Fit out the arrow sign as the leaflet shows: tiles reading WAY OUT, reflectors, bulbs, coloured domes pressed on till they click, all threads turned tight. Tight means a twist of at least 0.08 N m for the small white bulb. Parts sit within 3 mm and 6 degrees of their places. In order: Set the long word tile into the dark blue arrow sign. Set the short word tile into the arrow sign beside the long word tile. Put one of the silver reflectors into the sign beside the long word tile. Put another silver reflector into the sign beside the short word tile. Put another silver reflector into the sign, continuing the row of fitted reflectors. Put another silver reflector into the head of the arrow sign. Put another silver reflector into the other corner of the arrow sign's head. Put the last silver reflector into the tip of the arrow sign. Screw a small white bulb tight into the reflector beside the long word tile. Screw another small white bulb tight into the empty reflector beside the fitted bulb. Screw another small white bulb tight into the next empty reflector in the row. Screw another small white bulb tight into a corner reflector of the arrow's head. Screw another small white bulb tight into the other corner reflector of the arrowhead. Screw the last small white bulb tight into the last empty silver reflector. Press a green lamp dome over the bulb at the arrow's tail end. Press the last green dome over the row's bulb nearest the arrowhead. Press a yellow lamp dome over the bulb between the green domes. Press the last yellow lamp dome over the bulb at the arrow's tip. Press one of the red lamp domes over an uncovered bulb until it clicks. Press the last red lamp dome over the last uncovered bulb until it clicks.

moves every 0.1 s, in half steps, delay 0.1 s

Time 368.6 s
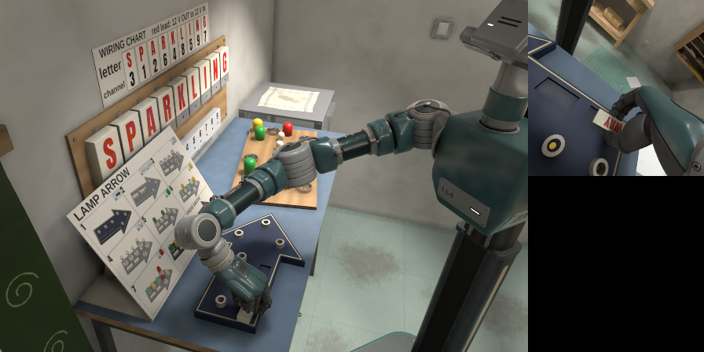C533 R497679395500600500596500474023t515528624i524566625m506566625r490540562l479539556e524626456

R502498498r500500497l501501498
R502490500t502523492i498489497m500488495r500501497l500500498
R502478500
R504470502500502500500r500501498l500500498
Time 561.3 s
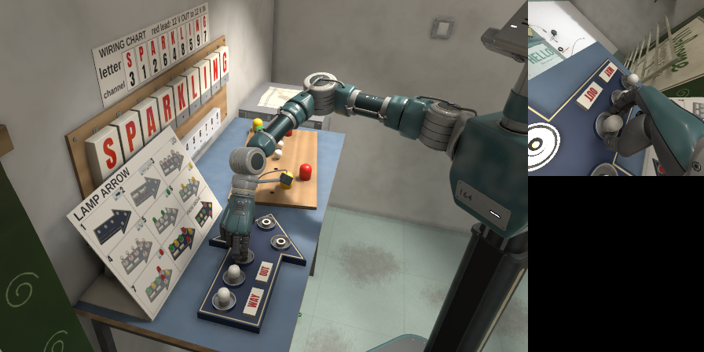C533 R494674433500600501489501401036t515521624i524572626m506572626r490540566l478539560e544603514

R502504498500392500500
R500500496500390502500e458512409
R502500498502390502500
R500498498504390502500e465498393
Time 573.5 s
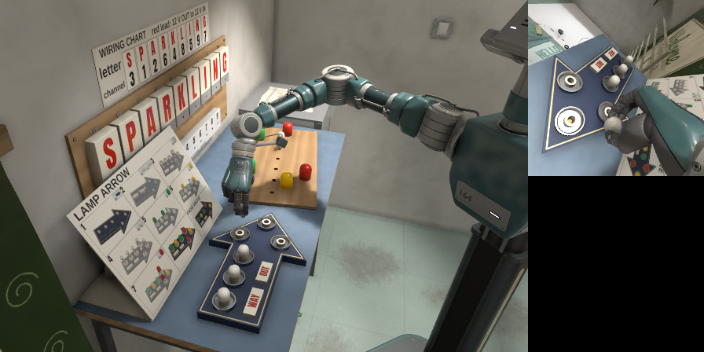C533 R492667463500600500491500400019t515529624i524563625m506563625r490542556l478542551e559601530

R491518449500438502500
R496514474500462500500e465504454
R499506490500486500500
hold
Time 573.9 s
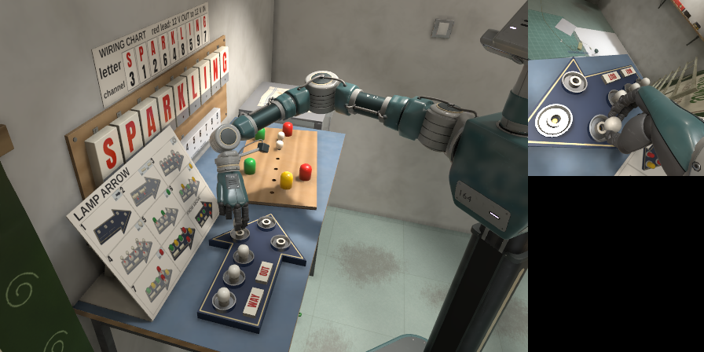C533 R489670454500600500526499404019t515529624i524563625m506563625r490542556l478542551e546601516

R504500500
hold
R506502500
R510504501
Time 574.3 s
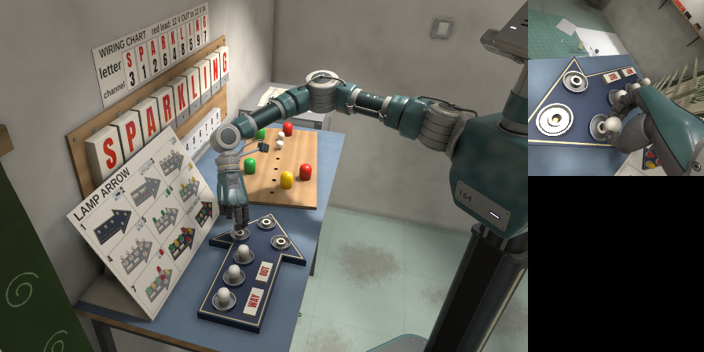C533 R490670454500600499527499404019t515529624i524563625m506563625r490542556l478542551e546601516

R510506501
R506506500
R502506498
R502508498
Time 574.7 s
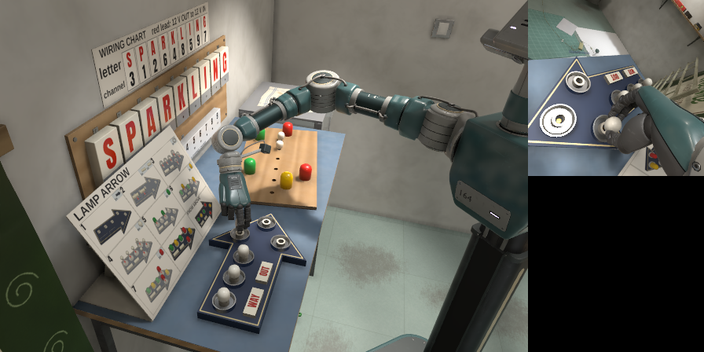C533 R491671455500600499526499404019t515529624i524563625m506563625r490542556l478542551e547601517

R502510498
R502510498
R502506498
R502504498
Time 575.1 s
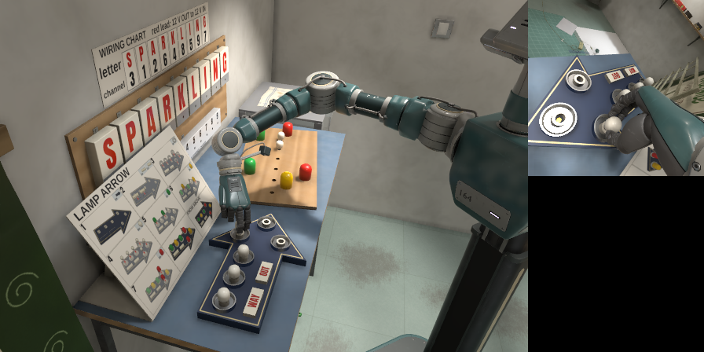C533 R491672455500600499526499404019t514530624i524563625m506564626r490542556l478542551e546602517

hold
hold
R504502500502502500500
R504502500502514500500
R504504500500550500500t503519494i497487496m500488495r500501500
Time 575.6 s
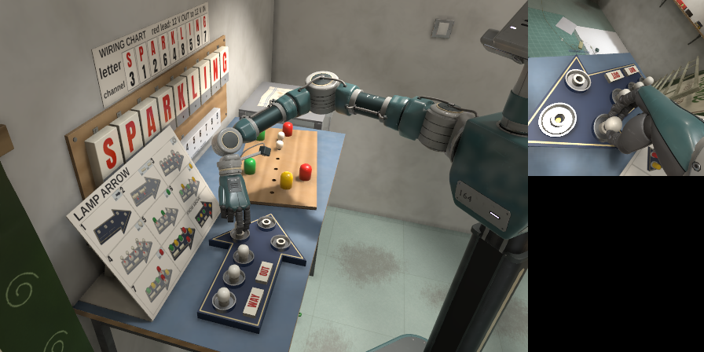C533 R490672454500600500525500403018t514530624i524563625m506564626r490542556l478542551e546602516

R504504502500584500500
R504504502500590500500
R502504502498580500500e540490539
R502504502498572500500
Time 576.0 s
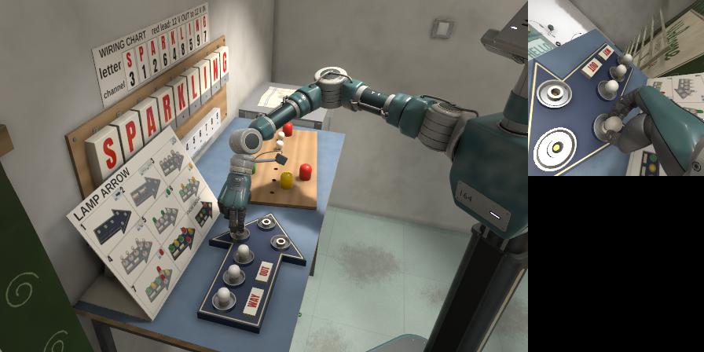C533 R491672454500600501472501404019t514530624i524563626m506564626r490543556l478542551e553601525

R504504500500568500500
R504504500500566500500
R504504498500566500500e515508515
R504504498500566500500
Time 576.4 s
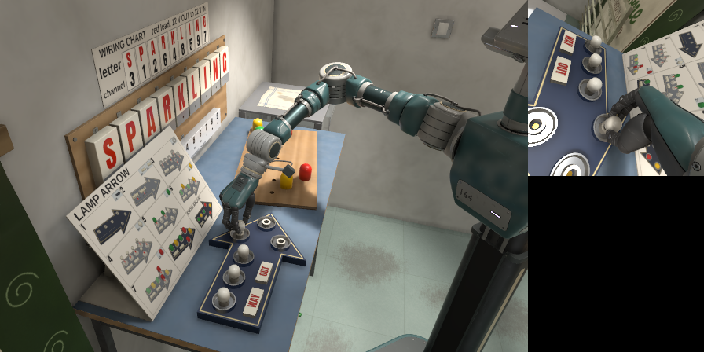C533 R491673454501600500430500429019t515531624i524563626m506564626r490543556l478542551e558599529

R504504498500570500500
R504504498500576500500
R504504498500582500500
R502504498500596500500
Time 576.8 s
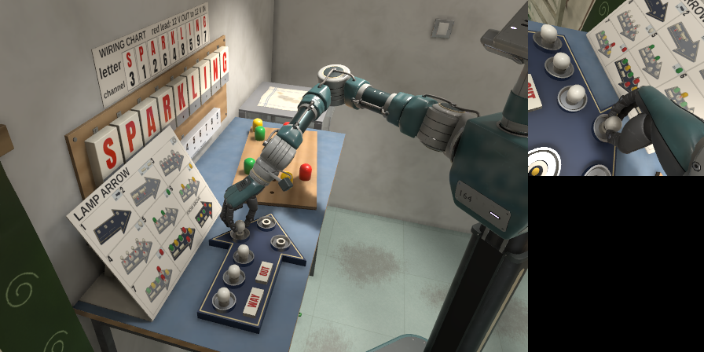C533 R491673454500600499404500473019t515531624i524564626m506564626r490543556l478542551e556600528

R502504498500608498500
R502504496500614498500e441500426
R502504498502616498500
R502504498502616498500e448504414
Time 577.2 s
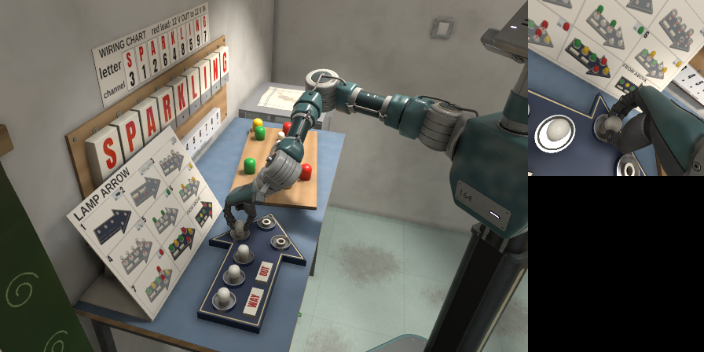C533 R490672454500600499412501548019t515530624i524563626m506564626r490543556l478542551e546600516

R502504498500616498500
R502504498500614498500
R502504498500614498500e472518434
R502504498500614498500e476504438
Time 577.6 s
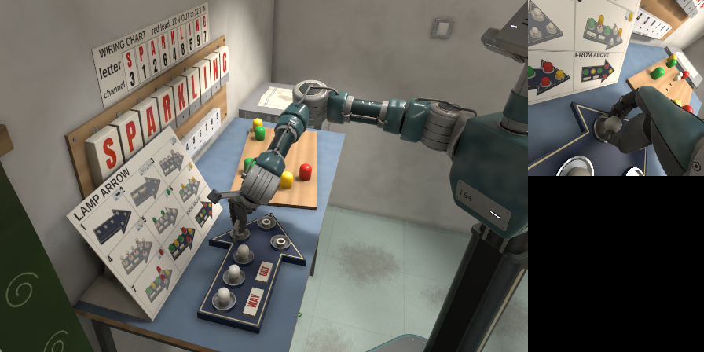C533 R490673454500600499476501597019t515530624i524563626m506564626r490543556l478542551e536602498

R502504498500604498500t501513496i498490497m500492497
R502502498500560498500t500504499i500497499m500498499
R502502498500516500500t500499500i500501500m500501500
Rt500499500i500502500m500502500
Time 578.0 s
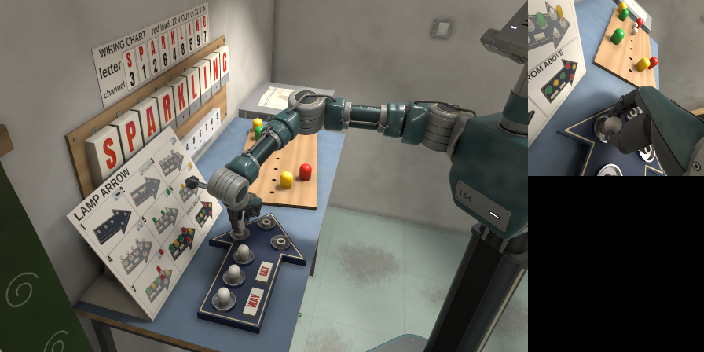C533 R490673454500600500533500594020t515528624i524563626m506564626r490543556l478542551e532604487

R502502498500488500500t500499500i499502500m500502500
R502502498500450500500t500498500i500502500m500502500
R502500498500410500500t500494500i500508500m500506500r500499502l500499501
R502500498502392502500i500508499m500506499r500498503
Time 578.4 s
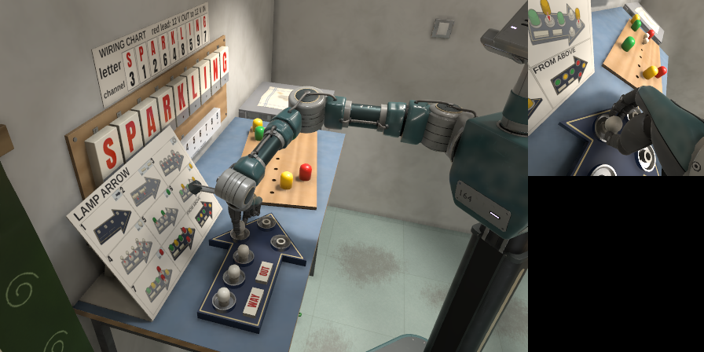C533 R490673454500600500509500600026t515526624i524567626m506567626r490543556l478541551e533603489

R502498498502390502500i500504499r500497504l501498505e526446562
R504500498502390500500r500499506l501499504
R504498498500390500500i500499500
R504502500500390500500r500500504l500500502
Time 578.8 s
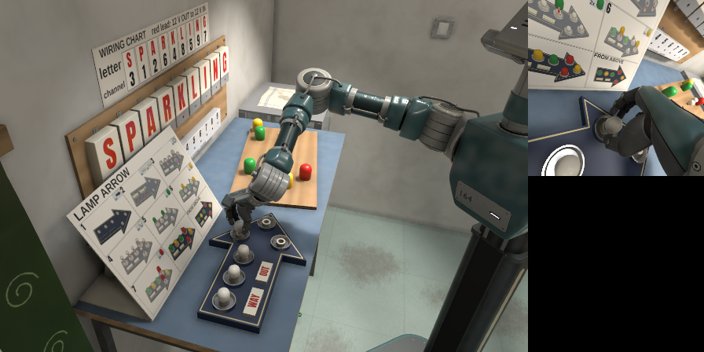C533 R490673454501600500434500575036t515522624i524572625m506572625r490540562l479539556e538595501

R504500502500390502500e562506596
R504500500502390502500r500500502l500500502
R504500500500394502500l500500502
R502500502500404500500
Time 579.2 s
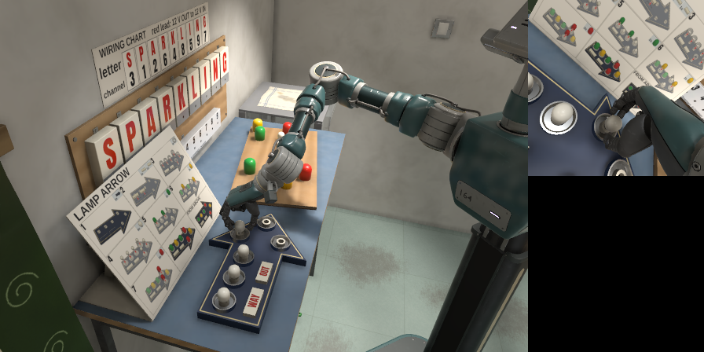C533 R491673454500600501400500505036t515521624i524572625m506572625r490540566l478539558e548596519

R500500502500416500500
R498500500500424500500
R498500502498432500500
R498500502498438500500
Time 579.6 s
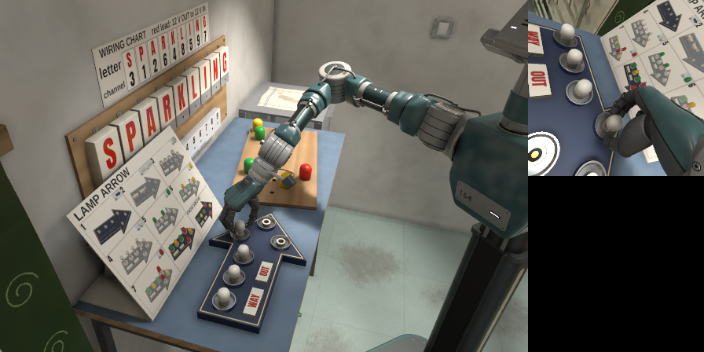C533 R491673454500600501416501446036t515521624i524572625m506572625r490541566l478539559e557598528

R498500500498440500500
R498502498500438500500e498518500
R500502498500434502500
R502502496500432500500
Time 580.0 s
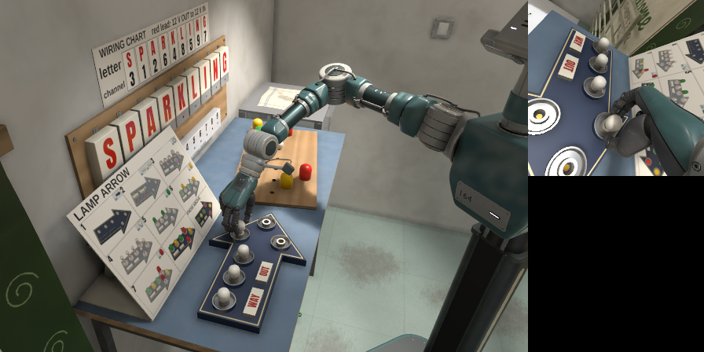C533 R491673455500600500447501415036t515521624i524572625m506572625r490541566l478539559e557599529

R502500496500426500500
R502502496500410500500
R500500496500398500500
R500500496500392500500
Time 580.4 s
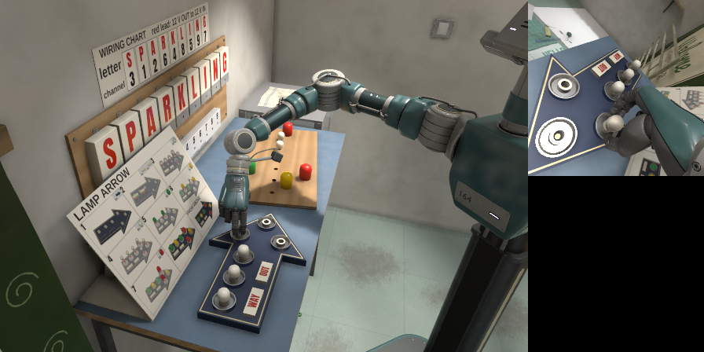C533 R491673455500600500504500400036t515521624i524572625m506572625r490541566l478539559e552602523

R502500496500388500500e444538414
R502502498502388500500
R502504498504388500500e449516398
R500500498504388502500
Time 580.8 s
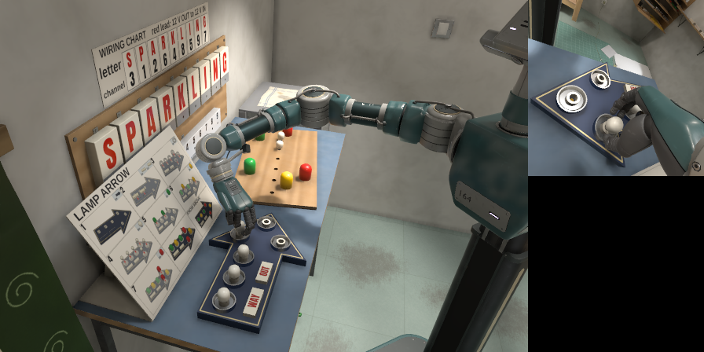C533 R490673455500600499574499433036t515521624i524572625m506572625r490541566l478539559e540608506

R502498498504406500500t500504500i500496500m501496500e469492420
Rt500509500i500491500m501491500
R502498500502506500500t500511500i500489500m500489500
R504502502502562500500t500510500i500493500m500490500
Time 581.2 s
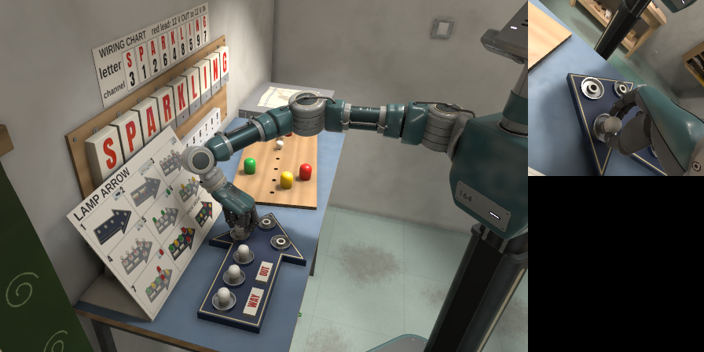C533 R490673454500600499597500477024t515527624i524566625m507566625r490541566l478539559e534607491

R504502502502598500500t501502499i500501499m500501499
R504502502500614500500t502510496i499498498m500498497r500500497l501500498e545502601
R504502502498616500500t504518493i498494497m499494496
R506500500498616500500i498492498m499492497r500500497l501500497
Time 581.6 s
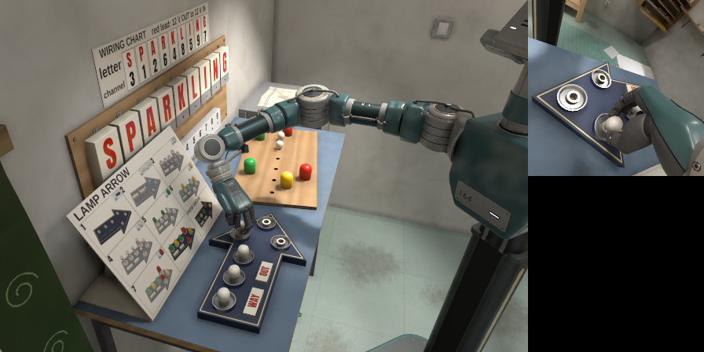C533 R490673455500600500561500421021t514529623i524565625m507565624r490541564l479539558e539607505

R506500500498612500500t503517495i499490498m499490497r500500497e564490590
R506500498498604500500r500500497l500500498
R504500498500596500500r500500497l500500498
R504500500500586500500i498490497r500500497l500501498
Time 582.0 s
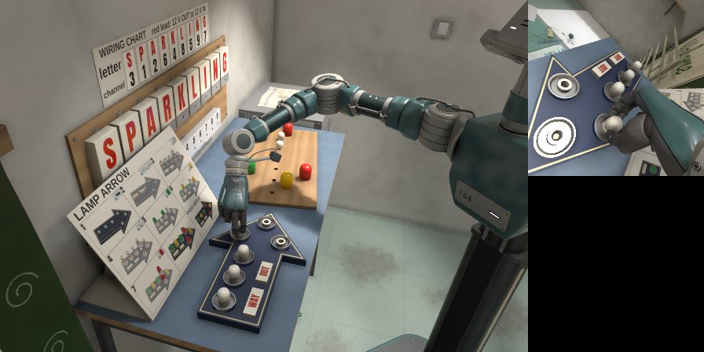C533 R491673455500600500488500401019t514530623i524564625m505565625r490540561l479539555e551605523

R504502498500576502500
R504502498500570502500r500501497l500501498
R504502498500568500500
R504502498500566500500
